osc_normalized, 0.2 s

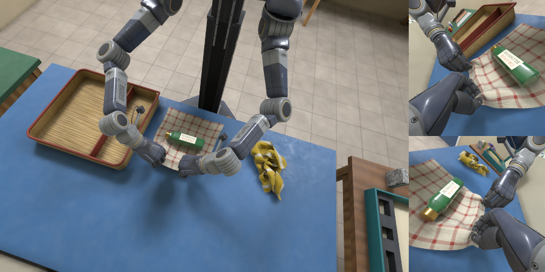R 586 -78 51, 2 0 -100, 7 100 0, 0, tips 16 43 123, 21 59 125, 4 53 126, -12 51 122, -27 53 110. L 587 65 51, 3 0 -100, -3 100 0, 0, tips 16 -43 122, 21 -59 124, 4 -56 126, -12 -53 122, -28 -56 109. Base. Camera 814 121 817, -45 -5 -89, -29 95 9

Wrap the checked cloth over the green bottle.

[-0.108, 0.005, 0.133, 0.000, -0.162, -0.006, 1.00, 0.000, 0.000, 0.000, 0.000, 0.000, 0.000, 0.000, 0.000, 0.000, 0.000, 0.000, 0.000, 0.000, 0.000, 0.000, -0.107, -0.001, 0.133, -0.004, -0.154, 0.000, 1.00, 0.000, 0.000, 0.000, 0.000, 0.000, 0.000, 0.000, 0.000, 0.000, 0.000, 0.000, 0.000, 0.000, 0.000, 0.000, 0.000, 0.000, 0.000]
